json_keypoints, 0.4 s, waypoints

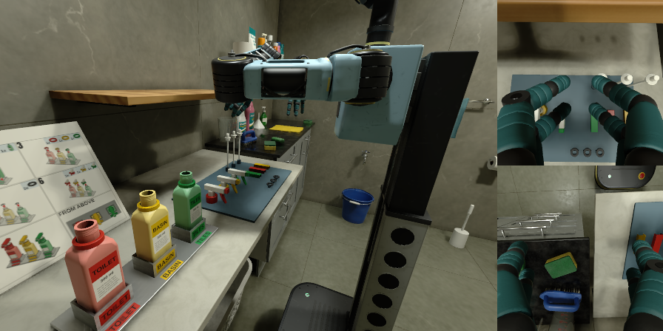R 348 -348 254, 0 0 -100, 0 100 0, 112, tips 19 -66 131, 19 66 131, -19 66 131, -19 -66 131. L 496 25 281, 58 3 -82, 4 -100 -1, 23, tips 19 20 131, 19 -19 130, -19 -19 130, -19 19 130. Base. Camera 70 795 376, 39 -86 -34, -90 -43 4
{"right": {"points": [348.3, -348.3, 374.5, 348.0, -414.2, 254.5, 347.9, -282.5, 254.5], "thumb": [18.6, -65.8, 131.2], "index": [18.6, 65.7, 131.2], "middle": [-18.6, 65.7, 131.2], "ring": [-18.6, -65.7, 131.2]}, "left": {"points": [426.6, 21.8, 379.1, 496.6, 3.5, 281.0, 495.1, 46.1, 281.3], "thumb": [18.5, 20.2, 131.0], "index": [18.6, -18.6, 130.4], "middle": [-18.6, -18.6, 130.3], "ring": [-18.6, 18.5, 130.4]}, "base": [0.0, 0.0, 0.000]}

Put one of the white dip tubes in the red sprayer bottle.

{"right": {"points": [348.1, -348.4, 374.4, 347.9, -414.2, 254.4, 347.9, -282.5, 254.5]}, "left": {"points": [429.1, -28.5, 314.1, 507.5, -47.8, 222.6, 505.9, -2.7, 222.8], "thumb": [18.5, 21.0, 131.2], "index": [18.6, -20.2, 130.8], "middle": [-18.6, -20.3, 130.6], "ring": [-18.6, 20.3, 130.9]}}
